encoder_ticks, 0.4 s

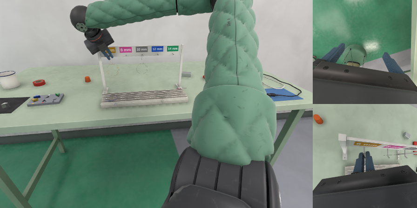R joints -12 121 13 108 82 -90 -119, 666 -677 203, 9 -61 -79, -60 -67 44, 6. L joints 104 23 -85 103 105 -97 82, 677 -73 162, 0 0 -100, 0 -100 0, 110. Torso joints 464. Camera 102 -84 407, 39 -76 -52, -89 -46 1
1910,3427,2190,3274,2979,1028,694,6,3236,2305,1082,3224,3245,945,2985,110,464

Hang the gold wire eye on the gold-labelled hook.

1909,3426,2190,3272,2979,1029,691,20,3236,2305,1082,3225,3245,945,2985,110,464
